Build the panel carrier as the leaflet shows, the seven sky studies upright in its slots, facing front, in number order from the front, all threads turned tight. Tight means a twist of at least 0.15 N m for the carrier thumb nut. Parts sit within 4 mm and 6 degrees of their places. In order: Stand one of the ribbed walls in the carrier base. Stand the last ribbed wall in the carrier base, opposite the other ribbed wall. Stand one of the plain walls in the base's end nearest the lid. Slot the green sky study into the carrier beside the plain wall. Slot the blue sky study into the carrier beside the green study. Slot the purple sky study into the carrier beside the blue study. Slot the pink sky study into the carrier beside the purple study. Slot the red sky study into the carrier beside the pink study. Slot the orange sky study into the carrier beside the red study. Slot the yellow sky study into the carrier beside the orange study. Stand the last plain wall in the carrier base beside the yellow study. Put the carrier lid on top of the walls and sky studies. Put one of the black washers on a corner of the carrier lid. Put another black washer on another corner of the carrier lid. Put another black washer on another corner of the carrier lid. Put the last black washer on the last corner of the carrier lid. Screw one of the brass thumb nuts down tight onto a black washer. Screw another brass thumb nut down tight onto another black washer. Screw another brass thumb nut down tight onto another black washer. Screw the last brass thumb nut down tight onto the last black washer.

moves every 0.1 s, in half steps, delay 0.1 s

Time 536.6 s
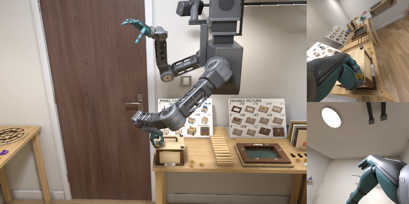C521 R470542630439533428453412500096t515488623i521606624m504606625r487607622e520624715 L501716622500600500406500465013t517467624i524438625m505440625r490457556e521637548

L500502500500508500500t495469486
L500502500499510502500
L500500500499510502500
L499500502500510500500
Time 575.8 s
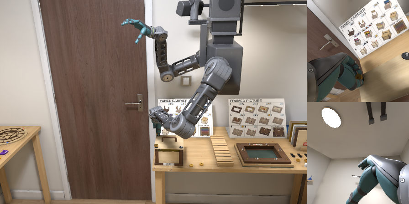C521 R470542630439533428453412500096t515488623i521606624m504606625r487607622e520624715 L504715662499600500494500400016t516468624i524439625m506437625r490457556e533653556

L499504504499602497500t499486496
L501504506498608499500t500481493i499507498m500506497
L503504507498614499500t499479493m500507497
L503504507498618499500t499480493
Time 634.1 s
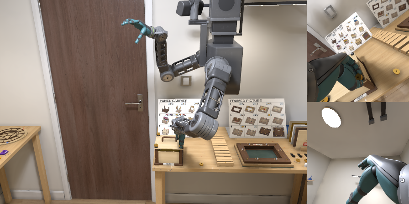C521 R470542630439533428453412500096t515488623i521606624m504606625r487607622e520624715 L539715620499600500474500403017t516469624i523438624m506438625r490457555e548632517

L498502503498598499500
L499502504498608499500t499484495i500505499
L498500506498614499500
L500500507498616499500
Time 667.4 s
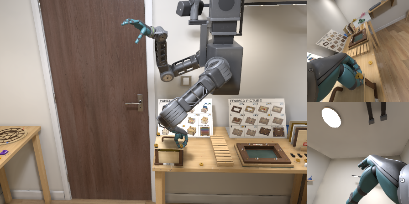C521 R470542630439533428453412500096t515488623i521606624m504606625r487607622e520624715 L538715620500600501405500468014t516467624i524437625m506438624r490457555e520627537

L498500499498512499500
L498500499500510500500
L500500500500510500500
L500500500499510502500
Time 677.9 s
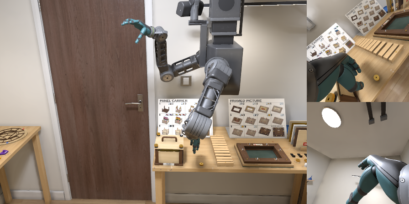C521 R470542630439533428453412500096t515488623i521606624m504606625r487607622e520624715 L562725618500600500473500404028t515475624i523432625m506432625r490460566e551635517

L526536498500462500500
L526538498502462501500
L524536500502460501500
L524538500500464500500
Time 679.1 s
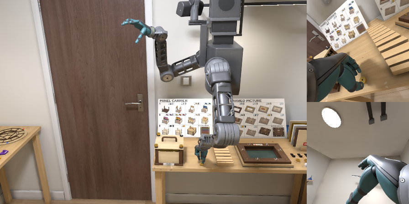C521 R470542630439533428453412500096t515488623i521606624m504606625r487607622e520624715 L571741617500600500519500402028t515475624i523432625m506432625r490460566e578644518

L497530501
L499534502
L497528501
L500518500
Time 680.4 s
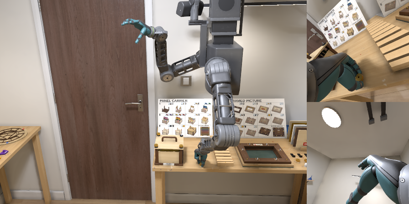C521 R470542630439533428453412500096t515488623i521606624m504606625r487607622e520624715 L571748617500600500520500402018t515470624i523438625m506437625r490460565e579647520

Lt503473490r500500497
Lt502481494i499510497m500510496r500500497
Lt501485495i499509497m501509497
Lt501487496i499508497m501507497r500500497
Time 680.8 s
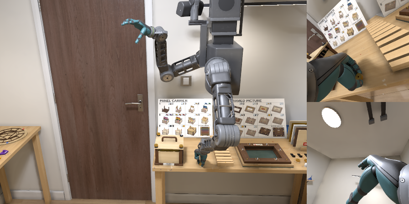C521 R470542630439533428453412500096t515488623i521606624m504606625r487607622e520624715 L571748617499600500520500402016t515469624i524438625m505438625r490460562e579648520

L500500500t500490497i499506498m500506498
L500494500t500491498i499505499r500499497
L500486500
L500474500t501489497r500499498
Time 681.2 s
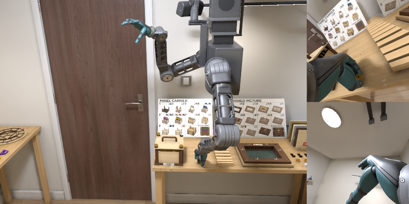C521 R470542630439533428453412500096t515488623i521606624m504606625r487607622e520624715 L571748617500600500520500402018t515470624i524438625m506437625r490459559e579647520

L499464502500498500500t501489497m500505498r500499498
L492460509500488500500t501490498i499504499
L484460520501476498500t501491498m500504499r500499499
L481458528501468498500t501492498i499503499
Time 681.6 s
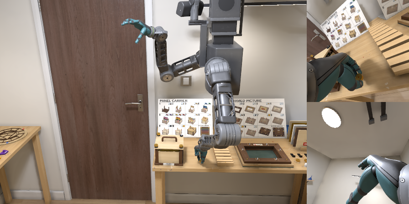C521 R470542630439533428453412500096t515488623i521606624m504606625r487607622e520624715 L570741618499600500523500403018t514470624i524438625m507437625r490458556e580645518

L477454530500464500500
L477452530500462500500t501493498e545512519
L476452532500462500500e542514523
L477452530499462502500t500494498i500503499m499504498e544518527
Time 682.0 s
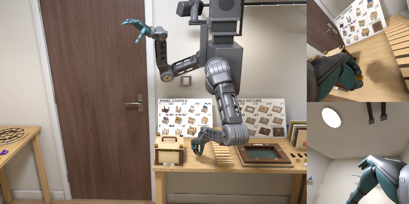C521 R470542630439533428453412500096t515488623i521606624m504606625r487607622e520624715 L566731624500600501547500412018t515470624i523438625m507437625r490457556e589647521

L479452532499462502500t500493498e547520534
L479452532500462500500t501490498i499504499m500505498
L476452532500464500500t501489497
L476458532500464500500t501488497i499505498
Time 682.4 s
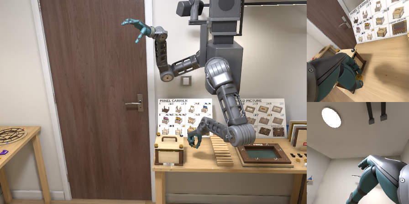C521 R470542630439533428453412500096t515488623i521606624m504606625r487607622e520623715 L561721631500600500569500428018t515470624i524438625m506438625r490457556e598651528

L478460533500462500500t501489497
L479468532500462500500
L477472530500464500500
L477478530500464500500
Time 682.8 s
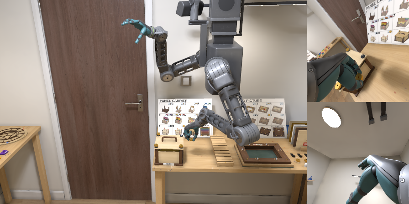C521 R470542630439533428453412500096t515488623i521606624m504606625r487607622e520624715 L555712639501600500588500452018t515470624i524438625m507437625r490457556e610657543

L476480532499462502500t501488497m499506498
L479480532499462502500
L479480532500464500500
L479486532500464500500
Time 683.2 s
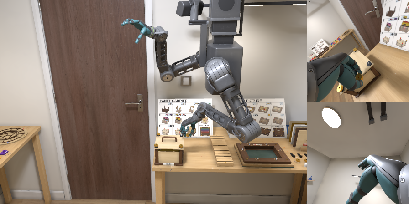C521 R470542630439533428453412500096t515488623i521606624m504606625r487607622e520624715 L551708645500600500597500475017t515470624i524438625m506437625r490457556e615660556

L476492532500462500500e507512579
L476504532500462500500t501490497
L476514532500464500500
L481518528500470500500
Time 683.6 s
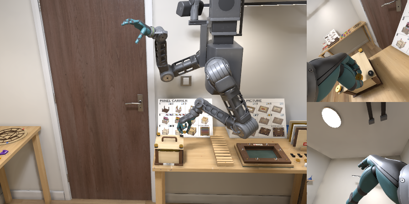C521 R470542630439533428453412500096t515488623i521606624m504606625r487607622e520624715 L546707651500600500600500502017t515470624i524438625m506437625r490457556e617662573

L485516522500476500500e482508541
L492512512500486500500t501488497m500506497e474512514
L497508505e478510497
Lm500507497e488506492
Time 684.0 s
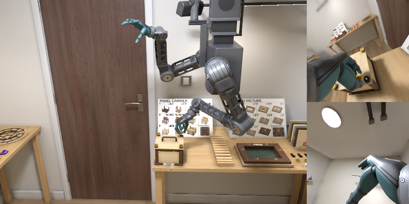C521 R470542630439533428453412500096t515488623i521606624m504606625r487607622e520624715 L543710656500600500598500520017t515470624i524438625m506438625r490457556e614664582

L501504498t501487496i499506498
L500502500
hold
hold
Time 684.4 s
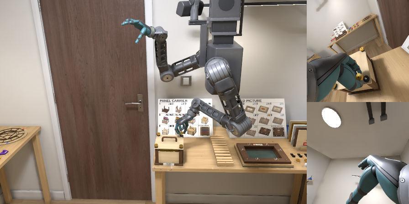C521 R470542630439533428453412500096t515488623i521606624m504606625r487607622e520624715 L543711656500600500598500520017t515470624i524438625m506438625r490457556e613665581

L500502507
L502504516
L500504517e491504510
L500504514e482506502
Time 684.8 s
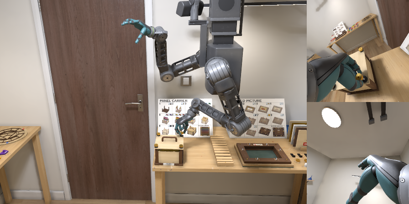C521 R470542630439533428453412500096t515488623i521606624m504606625r487607622e520624715 L543712658500600500598500520017t515470624i524438625m506438625r490457556e612665583

L500504507e479508495
L501504503e483508493
Le490506493
L500502500
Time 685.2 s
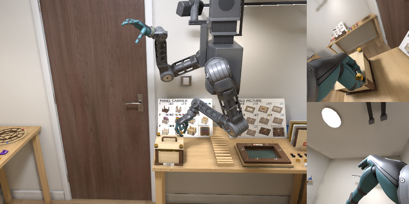C521 R470542630439533428453412500096t515488623i521606624m504606625r487607622e520624715 L543713659500600500598500520017t515470624i524438625m506438625r490457556e609666583

hold
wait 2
L498502499
L498504499
L498506499
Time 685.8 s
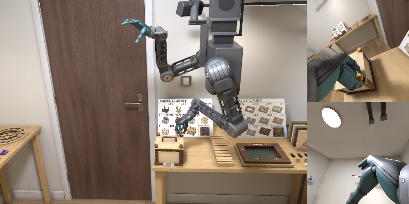C521 R470542630439533428453412500096t515488623i521606624m504606625r487607622e520624715 L543713659500600500598500520017t515470624i524438625m506438625r490457556e608666582

L500508500
L500512500
L500512500
L500500500
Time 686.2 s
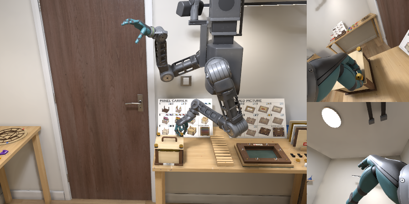C521 R470542630439533428453412500096t515488623i521606624m504606625r487607622e520624715 L543715659500600500598500520017t515470624i524438625m506438625r490457556e608667582

Lt501482495i499507499m500508497
hold
Li499507498
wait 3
L501500498500502500500t500487496i499505498m500507497
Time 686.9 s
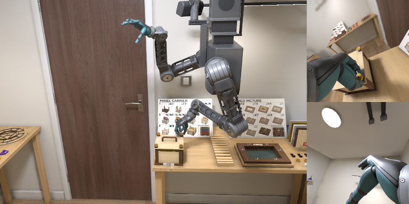C521 R470542630439533428453412500096t515488623i521606624m504606625r487607622e520624715 L543715659500600500598500520017t515469624i524439625m506438625r490457556e608666582

L501502498500512500500t500488497i499505499m500506498
L501502498500548500500t500489497i499505499
L501502498499586502500
L499504497499608502500e420510383
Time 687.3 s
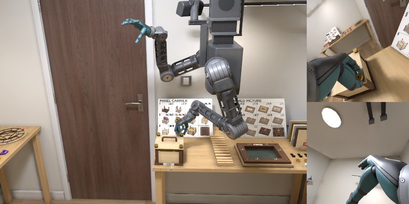C521 R470542630439533428453412500096t515488623i521606624m504606625r487607622e520624715 L543715659500600500600500497017t514470624i524438625m506437625r490457556e606667577

L500504500500614500500t500490497m500506498
L501504498500616500500e370492396
L501504498500614500500t500491497i499504498m500505498
L501504498500612500500t500490497
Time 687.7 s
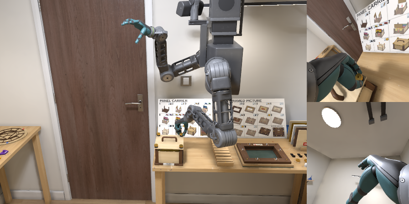C521 R470542630439533428453412500096t515488623i521606624m504606625r487607622e520624715 L543715659499600500558500419017t514470624i524439625m506437625r490457556e578667551

L501502498499612497500t501488497i499505499m500506498
L501502498499612497500t501483495i499506498m500508497
L500504500499610497500t502479493i498509497m500511496
L500504500498610499500t502480494m499510496
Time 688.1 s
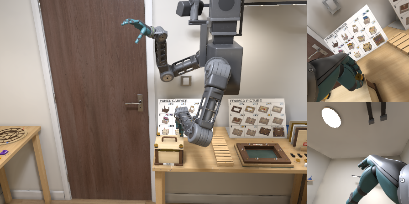C521 R469542630439533428453412500096t515488623i521606624m504606625r487607622e520624715 L543715659499600500492500400017t514470624i524439625m506437625r490457556e554660546

L498504499498614499500t502481494i499507498e394460557
L498504499498616499500m499509497
L500504500498616499500
L500504500498616499500t500483495m500508497
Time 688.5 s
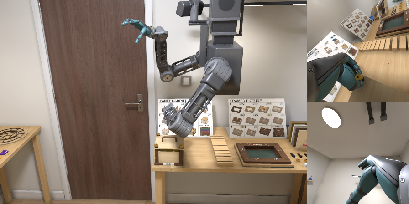C521 R470542630439533428453412500096t515488623i521606624m504606625r487607622e520624715 L543715659499600500416499446016t515469624i524439625m506438625r490457556e527650562

L500504500498616499500t500484495i499507498
L502504501498616499500i499506498
L502502501497616501500t500485495m500507497
L502502501497616501500
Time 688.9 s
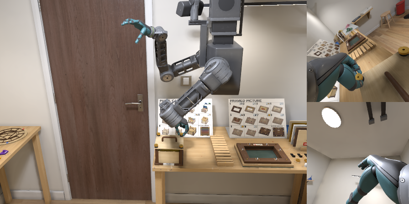C521 R469542630439533428453412500096t515488623i521606624m504606625r487607622e520624715 L543715659500600501401500517016t515470624i524439625m506438625r490457556e521646578

L501504503497612501500e502482593
L501502503497578501500t500483495i499507498e511496558
L502502501499534502500t500482494i498508498m500509497
Lt500481494i498509497
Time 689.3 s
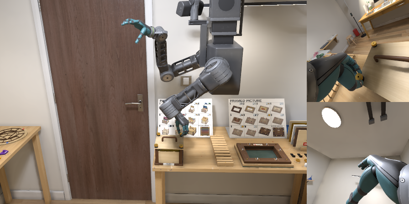C521 R470542630439533428453412500096t515488623i521606624m504606625r487607622e520624715 L542715659500600500432500573016t515469624i524439625m506438624r490457556e520643596

hold
Lt500484495i499507498m500508497
L502500501t500493498i500503499m500503499
L502498501500496500500t500501500i500499500m500499500e508510496
L500498500500462500500t500503500i500497500m500497500e513522470
L501500498500418500500t500504500i499496500m500496500
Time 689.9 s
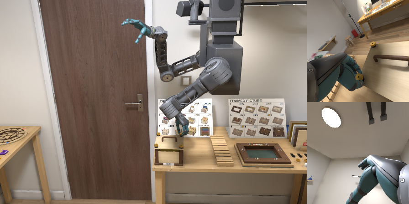C521 R470542630439533428453412500096t515488623i521606624m504606625r487607622e520624715 L543715659500600500430500571019t515471624i524437625m506437625r490457556e522645594

L499500497501392498500
L499500497501386498500t500501500i500497500
L500500500501386498500m500499500r500502505
L500500500502386501500t500501500m500499500r500501505e552534398
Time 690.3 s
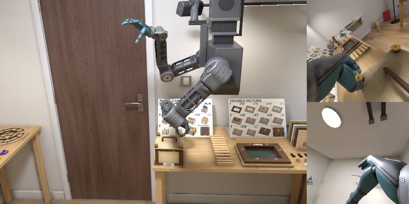C521 R470542630439533428453412500096t515488623i521606624m504606625r487607622e520624715 L543715658500600500400500502026t515474624i523433625m506433625r490457556e527652574

L501500498502386501500i500499500r500501505
L501502498503386499500m500499500r500501506
L500500500503388499500
L502500501503388499500
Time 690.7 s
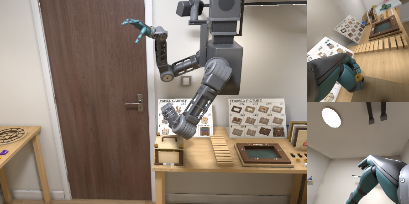C521 R470542630439533428453412500096t515488623i521606624m504606625r487607622e520624715 L543715658500600499424499434028t515475624i524432625m506432625r490459562e537657559

L502500501502386501500e609530446
L502500501503386502500r500500501
L503500502503386502500
L503498502502386501500
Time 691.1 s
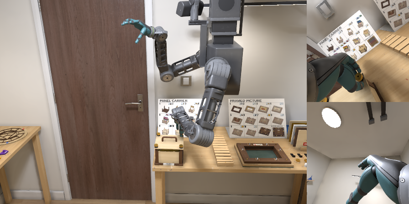C521 R470542630439533428453412500096t515488623i521606624m504606625r487607622e520624715 L543715658501600500507500400028t515475624i524432625m506432625r490460566e567664548

L502498501502386501500
L499500502501386503500
L500500500499386502500e646498598
L501498503499384502500t500498500i500503500m500503500e618488611
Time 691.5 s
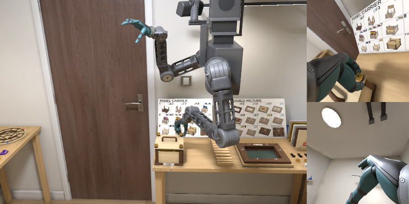C521 R470542630439533428453412500096t515488623i521606624m504606625r487607622e520624715 L543715658501600501572500430028t515475624i524432625m506432625r490460566e593668557

L499498502499384502500t500496500i500504500m500504500
L501498503499388502500i500504500m500504500e553486618
L502498504497424501500t500497500i500504500m500504500e510496574
L499496502496472502500t500497500i500499500
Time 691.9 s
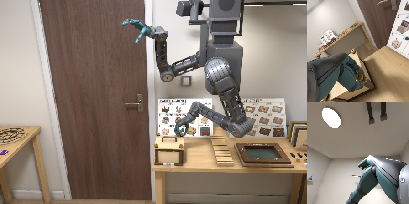C521 R470542630439533428452412499096t515488623i521606624m504606625r487607622e520624715 L543716659501600502600499506022t515472624i524435625m506435625r490460566e613665580

L500498500499532502500t500495499i499503499m500502499
L500502500499580502500t501484495i499508497m500506497r500500497e457516411
L498502499499606502500t502483494i499510497m500508496
L500500500500614500500t501481493i499511497m500509496r500500497
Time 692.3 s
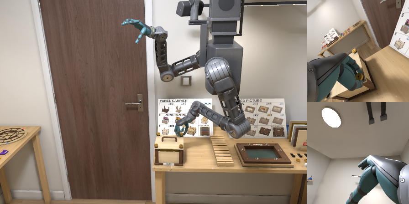C521 R470542630439533428453412500096t515488623i521606624m504606625r487607622e520624715 L543716659500600500598500482017t516469623i524436625m506438624r490460565e604667569

L500500500500616500500t502478492i498512497m500510496r500500497
L501500503500616500500t502476491i497513496m500511495r500500497
L501500503500614500500t502475490i497514495m499512495r500500497
L502500501501612498500t502476490i498513495r500500497
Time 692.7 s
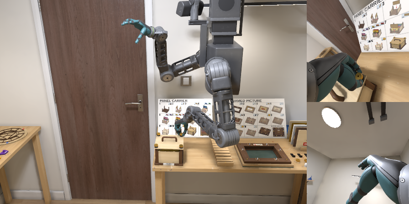C521 R470542630439533428453412500096t515488623i521606624m504606625r487607622e520624715 L543716659499600499561500421015t515468623i524437625m506438624r490460561e585667553

L502500501499610497500t502478491i498511496m500510496
L502500501498610499500t502480493i498510497m501508497r500499498
L502498501498610499500t502482494r500499498e373460528
L503500499499612497500t502482494i499509497m500508497
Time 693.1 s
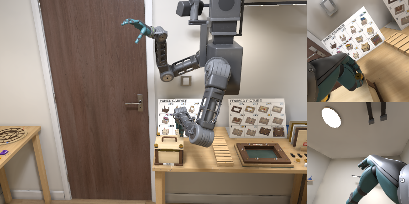C521 R469542630439533428453412500096t515488623i521606624m504606625r487607622e520624715 L543716658499600500486499401015t515468623i524437625m506438624r490460558e552660547

L503500499499616497500t502484495m500508497r500499499
L503500499498616499500t502485495i499507497m500507497
L503500499498614499500t502487496i498507498m500506497r500499499
L503498499498614499500i498506498r500499499
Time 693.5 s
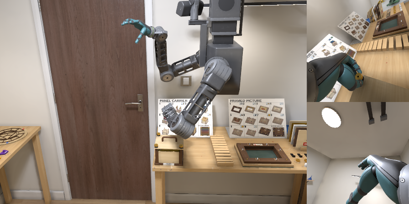C521 R469542630439533428453412500096t515488623i521606624m504606625r487607622e520624715 L542716659499600500417500444016t515468624i524438625m506438624r490458557e532653561

L501498498497614501500t502483494i498508498m500507497
L500498500499614502500t502481493i499509497m500508497
L499498502499614502500t502483494i499508497m500507497
L499498502497614501500t501485495i499508498m500506498
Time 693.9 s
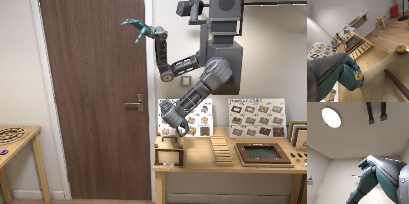C521 R470542630439533428453412500096t515488623i521606624m504606625r487607622e520624715 L543715659500600501403500523016t515468623i524437625m506438624r490457556e523648582

L499498502497584501500t502483494i498509497m500507497e501486563
L500498500499540502500t502480492i498511496m500509496
Lt502479492i498512496m500510496
Lt501487496i499507498m500505498
